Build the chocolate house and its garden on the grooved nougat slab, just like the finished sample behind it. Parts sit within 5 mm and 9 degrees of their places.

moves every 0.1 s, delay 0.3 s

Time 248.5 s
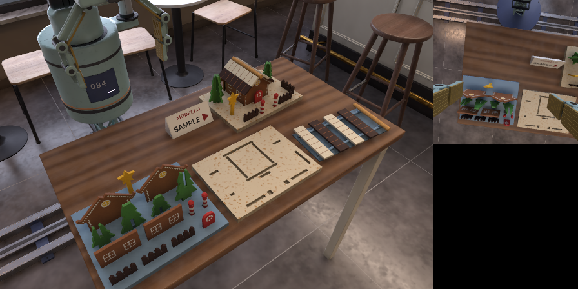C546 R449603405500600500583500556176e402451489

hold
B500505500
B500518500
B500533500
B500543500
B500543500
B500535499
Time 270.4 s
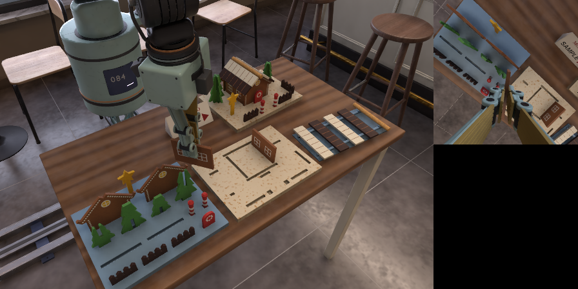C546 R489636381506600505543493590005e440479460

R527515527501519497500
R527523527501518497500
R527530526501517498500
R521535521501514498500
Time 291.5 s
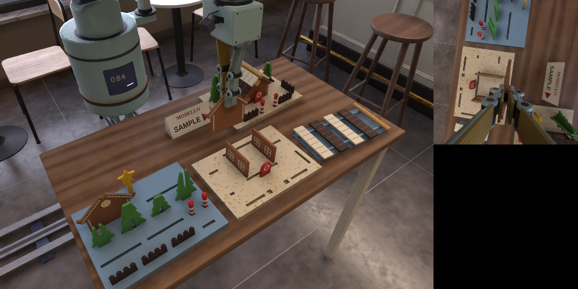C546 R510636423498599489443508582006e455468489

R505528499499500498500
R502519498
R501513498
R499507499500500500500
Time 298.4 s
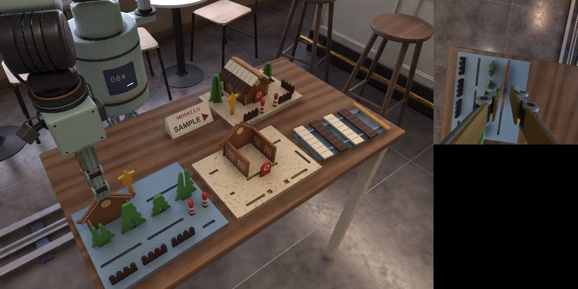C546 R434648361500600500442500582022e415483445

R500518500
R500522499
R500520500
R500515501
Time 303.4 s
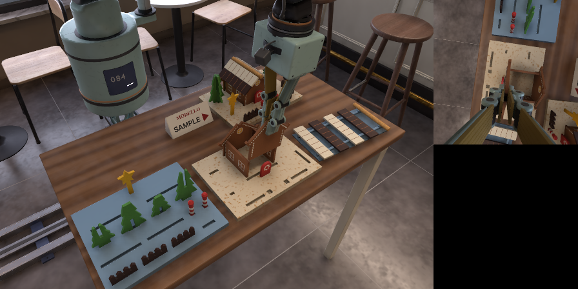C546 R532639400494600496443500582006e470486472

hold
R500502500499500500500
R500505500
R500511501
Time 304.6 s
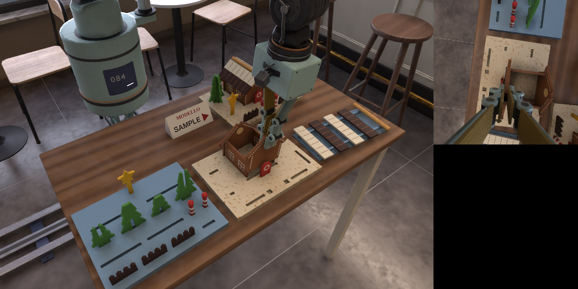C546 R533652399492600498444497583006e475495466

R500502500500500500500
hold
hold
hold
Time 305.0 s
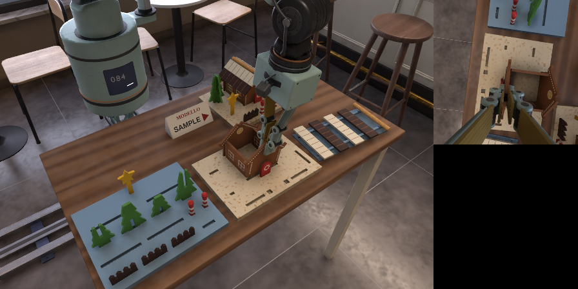C546 R533656399491600499444496583006e476496465

R500501500501500500500
R500503500
R501505500
R501504499501500500500
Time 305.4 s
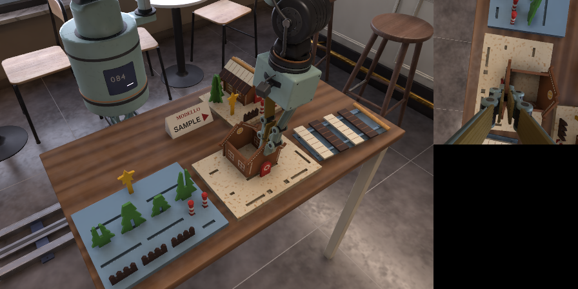C546 R533656399491600499444495583006e476497464

R501503498
R502502499
R503502501
R501503502499500499500
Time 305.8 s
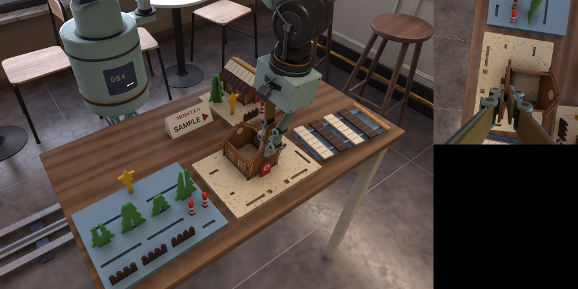C546 R533657399491600501444494583006e477498463

R498503502499500496500
R496503501500500494500
R496504501501500494500
R496504500501500496500
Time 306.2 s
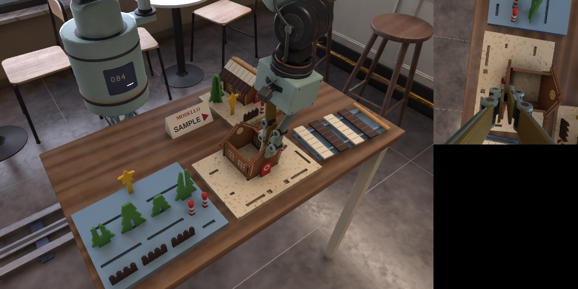C546 R533658399492600500444496583006e477498464

R497504500
R498502500500500499500
hold
hold
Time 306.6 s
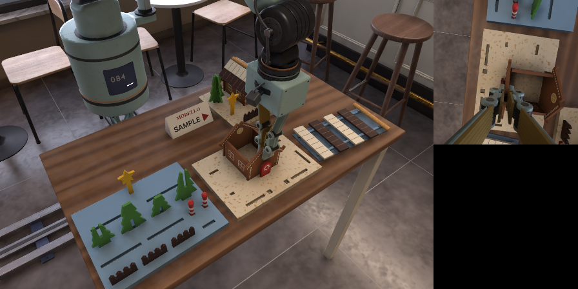C546 R532660399499600500444500583006e473495463

hold
R500501500500500500516
hold
hold
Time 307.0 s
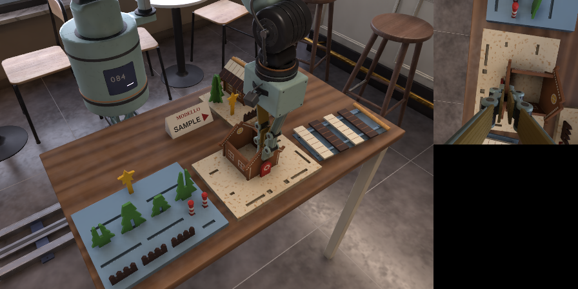C546 R531660399500600500444500583006e473495463

hold
hold
hold
R500496500
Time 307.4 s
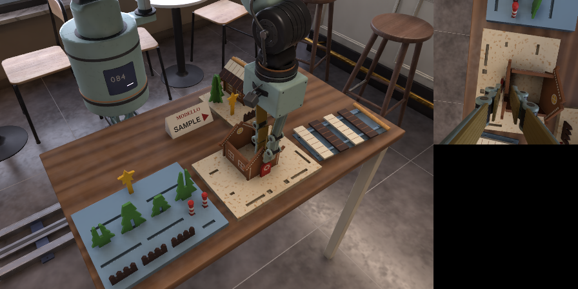C546 R531661399500600500444500583022e473495462

R500492500
R500484500
R500478500
R500472500
R502470501
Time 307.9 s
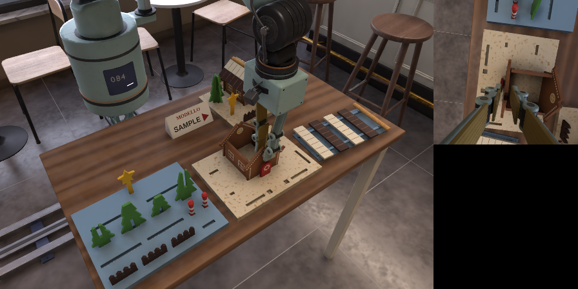C546 R531657399500600500444500583022e472494464

R507478504
R513490509501501501540
R524501516501501501540
R534508523500501501540
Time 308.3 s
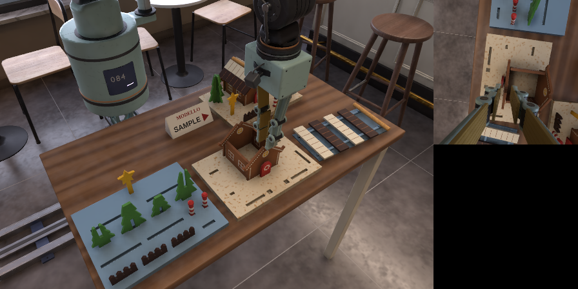C546 R532646400500600500444500583022e469489468

R541514527500502500540
R543519528500503500540
R542521528500503499540
R542522528500503499540
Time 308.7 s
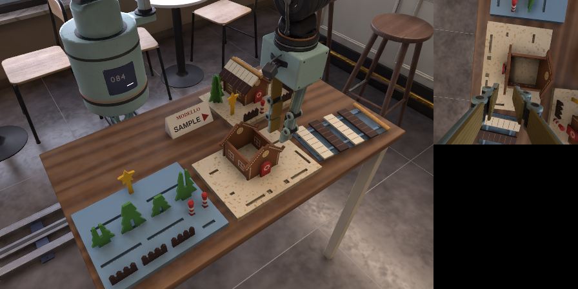C546 R545649408499600500446499584048e477492471

R541522528500503499540
R541523528500503499540
R541523528500503498540
R540523527500502498540
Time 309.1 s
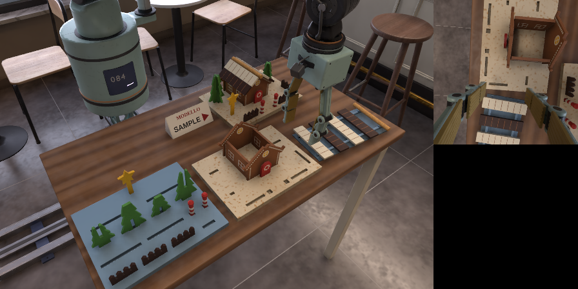C546 R562657419498600500450499586106e490500475

R536520523500502498530
R530516520
R522512515
R516509511
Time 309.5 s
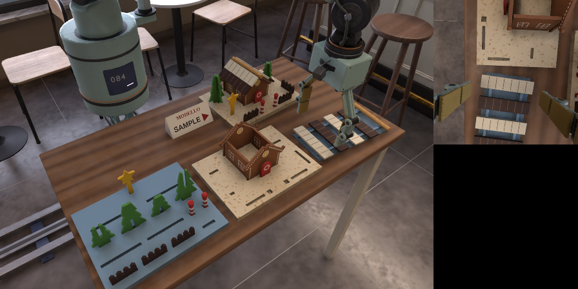C546 R578666430498600500453499588163e502509480

R509506506
R505502503
hold
hold
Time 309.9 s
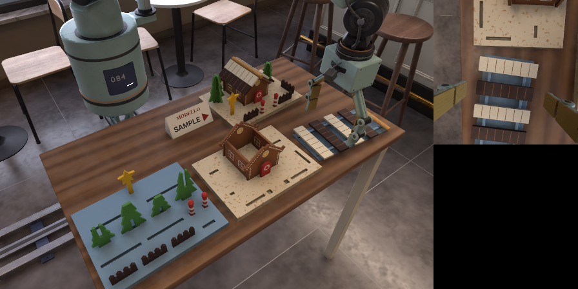C546 R586670435499600500453499588164e507513483

R500500500
hold
hold
R500503500
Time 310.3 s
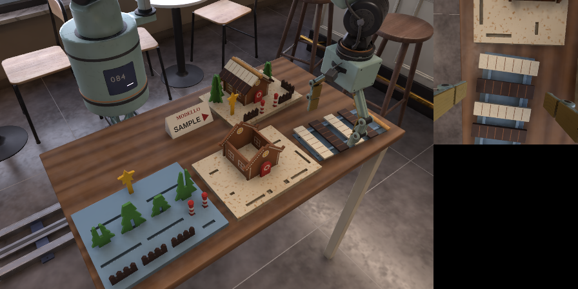C546 R586671435500600500453500588164e506513483

R500507500
R500514500
R500518500499501500500
R500519500
R500516500
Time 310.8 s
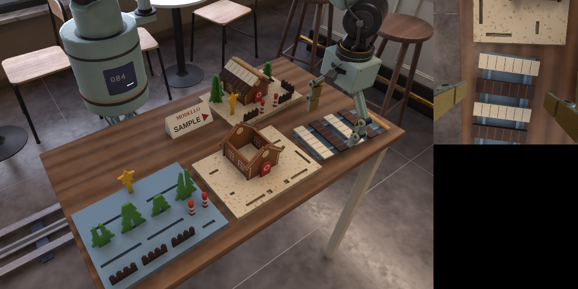C546 R586672435500600500453499588164e507515482

R500511500
R500508500
R500504500
R500502500
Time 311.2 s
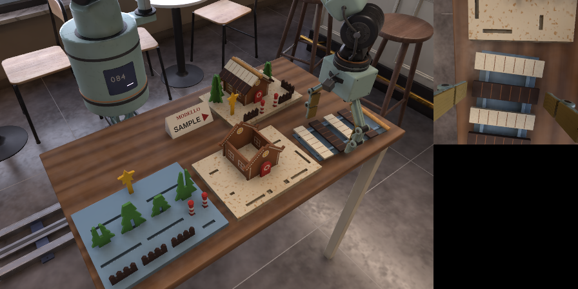C546 R586680435499600500454500589164e509519481

hold
R500501500500500500475
hold
R500500500
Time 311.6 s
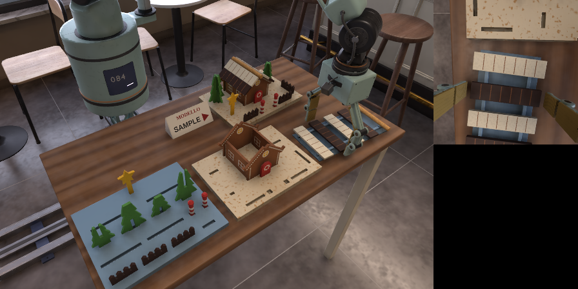C546 R586681435500600500454500589164e510519481

hold
hold
hold
hold
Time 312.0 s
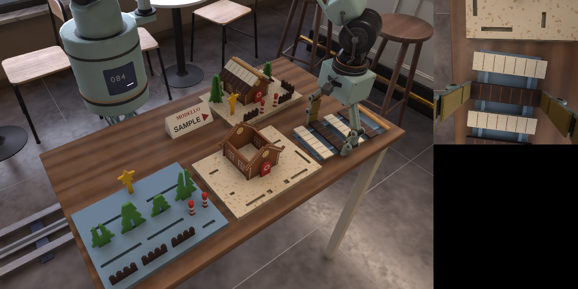C546 R586681435500600500454500589144e510519481

R500500500500500500495
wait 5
R500497500
R500492500
R499484500
R498477500500499501500
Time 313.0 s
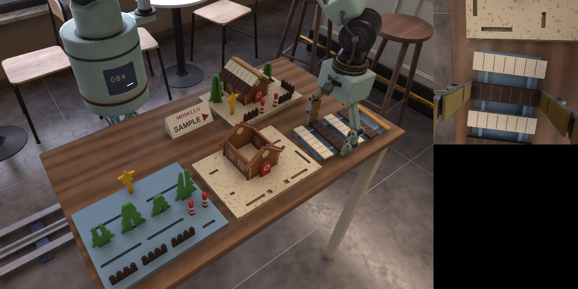C546 R586681435500600499454500589143e510519481

R495468499498499504500
R491461498496499508500
R482460496494498513500
R472462493492497516500
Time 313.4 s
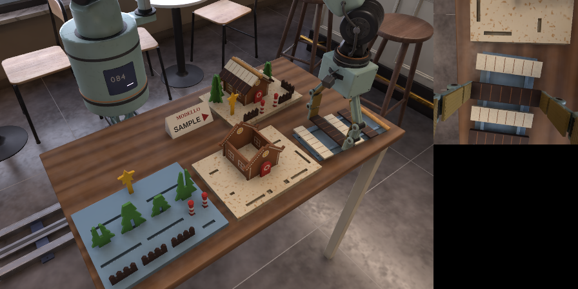C546 R585672435499600499453501588143e507514483

R463469490491497518500
R457475489490497519500
R454483488489497519500
R452487487489497519500
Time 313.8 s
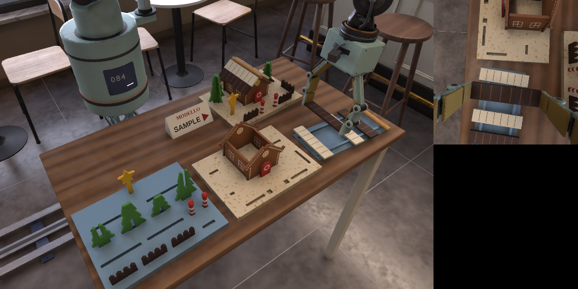C546 R575657433482598489450500587143e505507489

R451493486489498519500
R452498484489498518500
R457506484490498516500
R463512485491498514500
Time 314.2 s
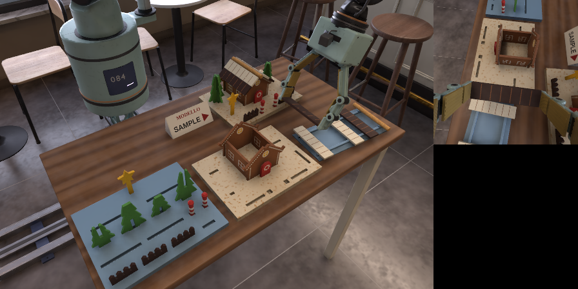C546 R556651428462589476446500584143e505504492

R472516487494499510500
R480517490496499506500
R488513493
R492510495
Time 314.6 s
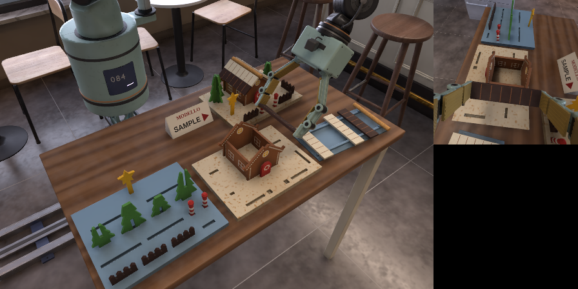C546 R540655422448578466444500583143e507508491

R495506497
hold
hold
R500500500
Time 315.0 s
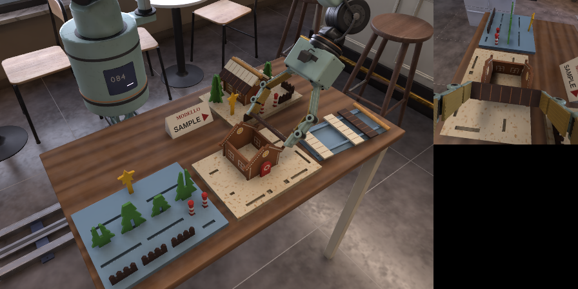C546 R536659420447577464444500583143e508511489

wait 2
R499501499
R499502499500500501500
R497505498
R497508498
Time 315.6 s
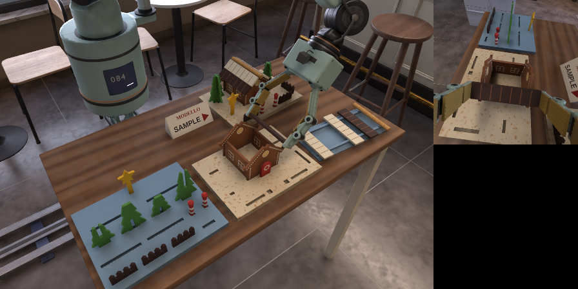C546 R536660419447577464444500583143e508511489

R496508497499500500500
R497507498
R498505499
hold
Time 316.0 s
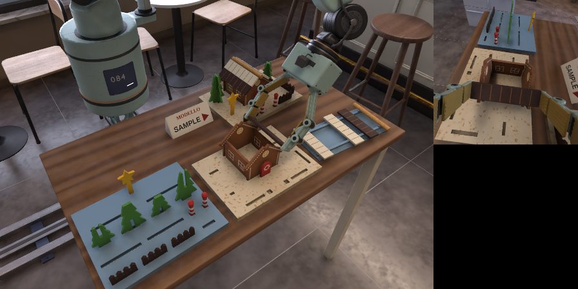C546 R535663419446576464444499583143e509513488

R500502500
hold
hold
hold
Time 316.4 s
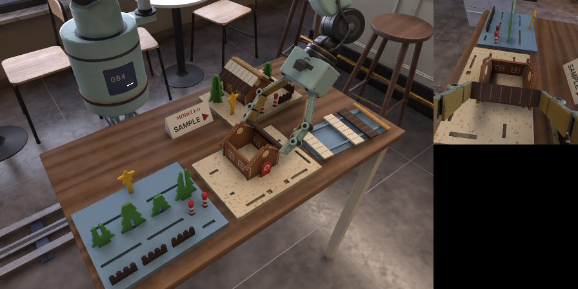C546 R534664418446576464444500583143e509513487

hold
R500500500500500500518
hold
hold
hold
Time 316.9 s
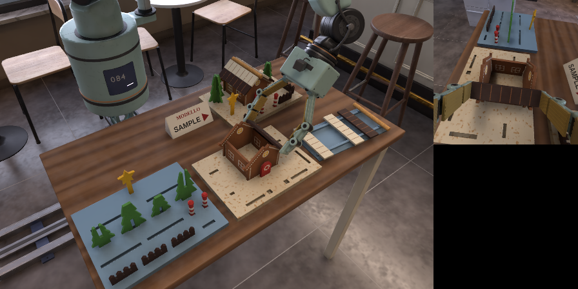C546 R534664418446576463444500583143e509513487

hold
hold
R502497501
R504493503
R509487507
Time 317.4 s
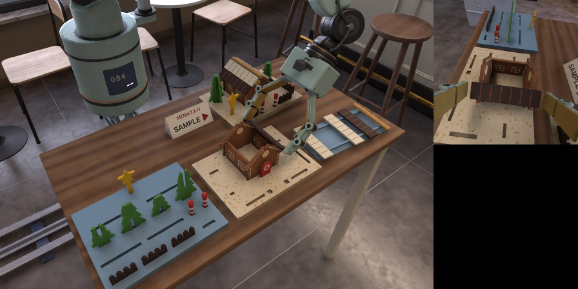C546 R534664418446576463444500583161e509513487

R515483510501500499500
R524479514502501498500
R532479517504501496503
R543487521506502492500
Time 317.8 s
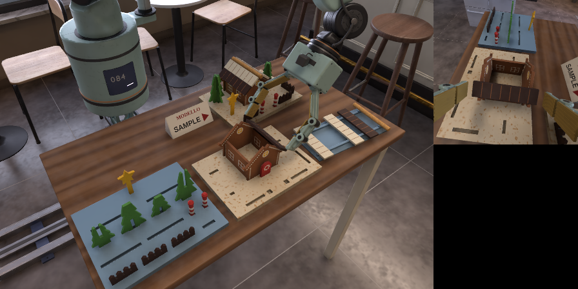C546 R538660421447577464444500583161e509511490

R550496522508503488500
R553507521509503486500
R554513520510503485500
R554517519511503484500
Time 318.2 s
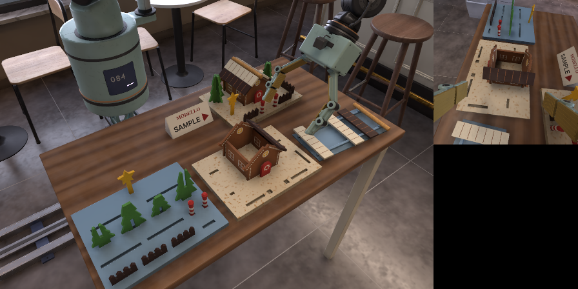C546 R554654429454584470446500584164e510510494

R554518519511503483500
R554518519510503482500
R554518520510503482500
R555517519509502482500
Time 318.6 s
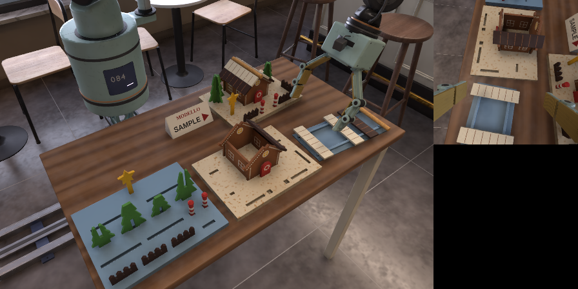C546 R576659436470594484450499586164e513515493

R553516518509502482500
R547515517507502485500
R539513513505501489500
R530509511503501493500
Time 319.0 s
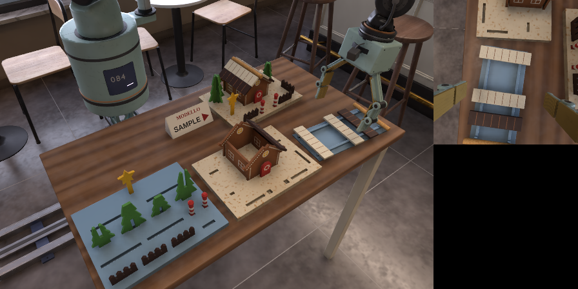C546 R598666444489599495453499588164e516520492

R521507507502500495500
R513506505
R507503502
hold
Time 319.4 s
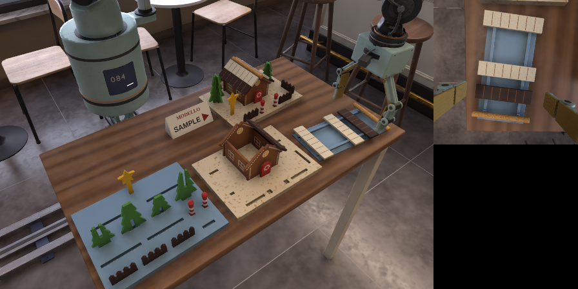C546 R611670449498600500454499589164e520526492

hold
hold
hold
R500503500
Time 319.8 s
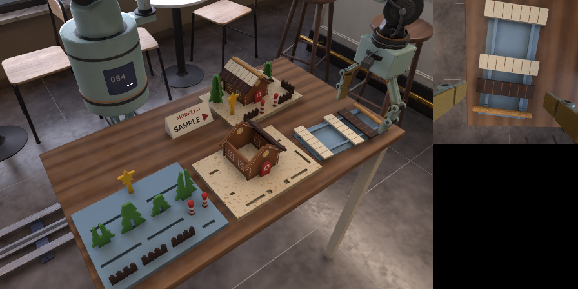C546 R613671449499600500454499589164e521527492

R501507500
R501514500
R501518500
R500519500
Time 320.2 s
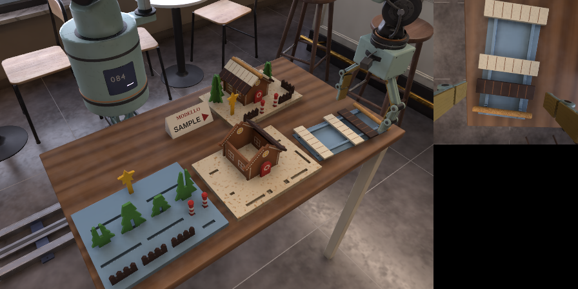C546 R613672449500600500454500589164e521527492

R500516500
R500511500
R500508500
hold
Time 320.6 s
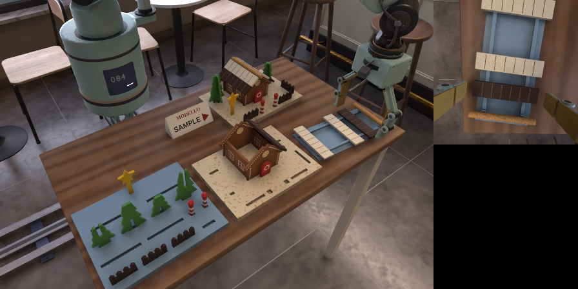C546 R613679449499600501454499589164e523532491

R500502500
hold
R500500500500500499475
hold
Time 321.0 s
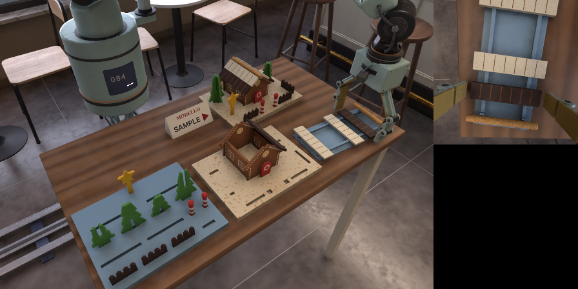C546 R613681449500600500454500589164e523533491

hold
R500501500
hold
hold
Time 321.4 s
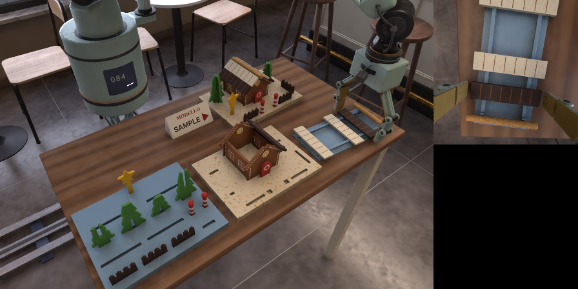C546 R613681449501600500454500589148e523532491

hold
R500501500500500500495
hold
hold
hold
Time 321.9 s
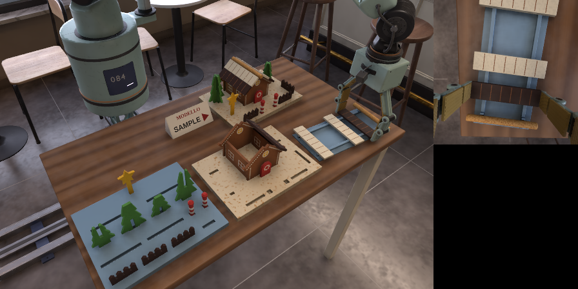C546 R613681449500600501454500589143e523532490

hold
R500498500
R499493500
R499484500
R498475499
R495466497500500499500
R491460495501500498500
R483456491503499497500
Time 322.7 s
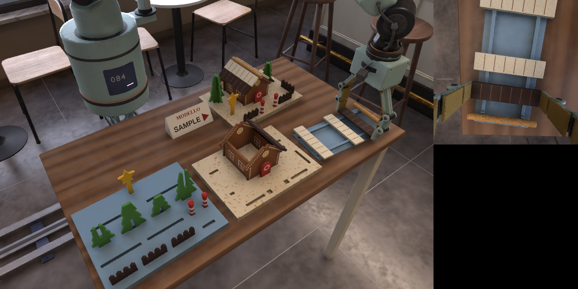C546 R613677449501600500454500589143e521528491

R475456488504499496500
R466460483505499494500
R461466480506499493500
R456475478506498492500
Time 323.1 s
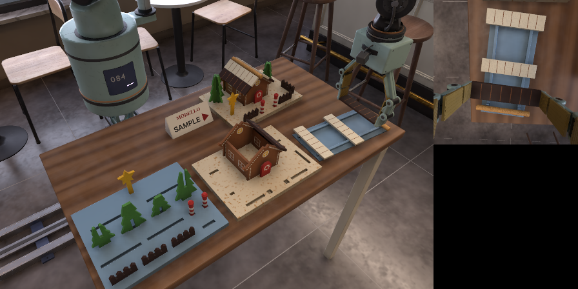C546 R608661447505600501453501588143e511514490

R454481477506498492500
R451486476506498493500
R451490476507498493500
R451494476507498493500
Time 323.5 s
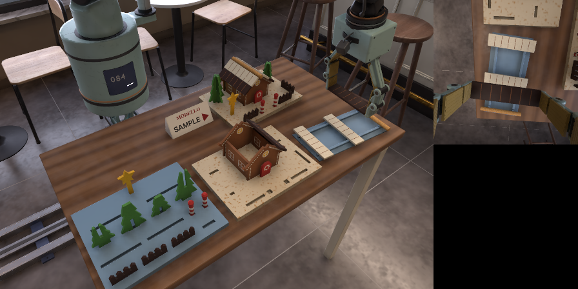C546 R592648439517598507451502587143e493497484

R451496475506499492500
R450499475506499493500
R450501475506498493500
R450502476506498493500
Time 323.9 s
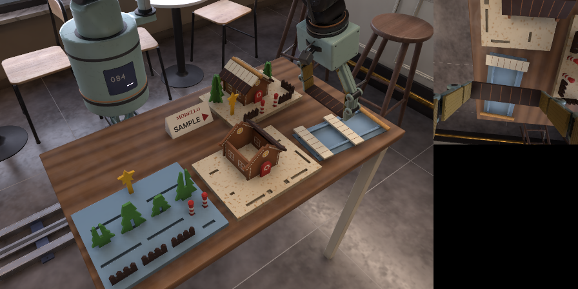C546 R572644429528595515449501586143e477489475

R450503476506498493500
R451504476506498493500
R450505476506498493500
R451506476506498492500
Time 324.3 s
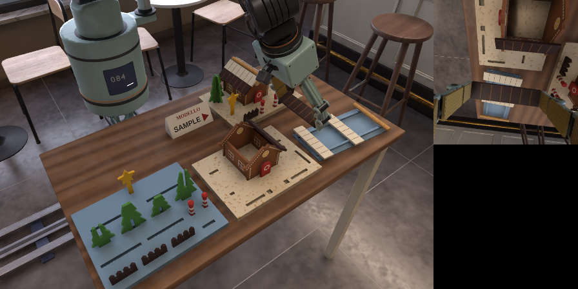C546 R551645420539589522448501585143e462487464

R450508476506498492500
R451510476506499494500
R452512478505499495500
R459516482503499497500
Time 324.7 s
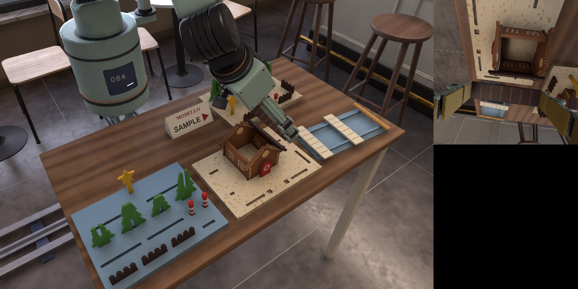C546 R531647410548582530446502584143e448490451

R467518486502499498500
R481518493
R492515498
R500511502
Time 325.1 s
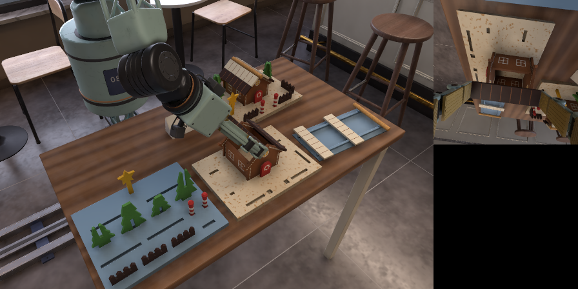C546 R512652402554576535445501583143e437496439

R502508502
R503506502
R502505502
R502503502
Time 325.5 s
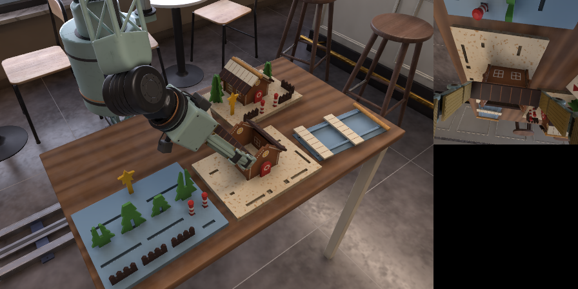C546 R509658401554576536444500583143e437499436

R501502501
hold
hold
hold
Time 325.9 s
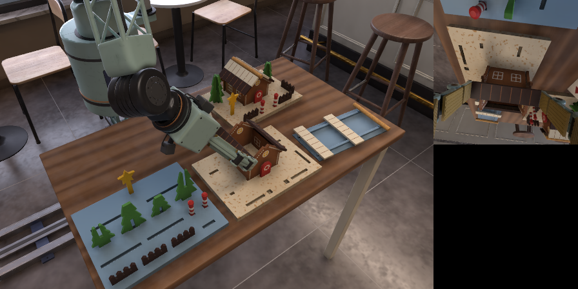C546 R510659402554576536444500583143e438500436

R501500501
R503502501
R504504502
R504507502501499500500
R503507503
